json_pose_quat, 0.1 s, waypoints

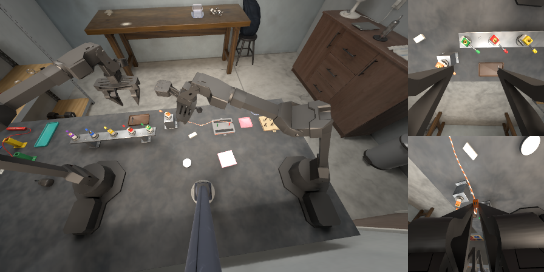R 275 85 212, 18 39 -91, -97 20 -11, 6. L 331 301 234, -1 -3 -100, -2 100 -3, 66. Camera -92 -2 653, 51 -1 -86, -2 -100 0
{"right": {"position": [0.275, 0.085, 0.212], "rotation": [0.197, -0.627, 0.748, 0.093], "gripper": 0.006}, "left": {"position": [0.331, 0.301, 0.234], "rotation": [0.007, 0.009, -1.000, 0.014], "gripper": 0.066}}

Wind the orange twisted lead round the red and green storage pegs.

{"right": {"position": [0.193, 0.020, 0.176], "rotation": [-0.037, -0.633, 0.772, 0.052], "gripper": 0.002}, "left": {"position": [0.331, 0.300, 0.234], "rotation": [0.006, 0.008, -1.000, 0.013]}}
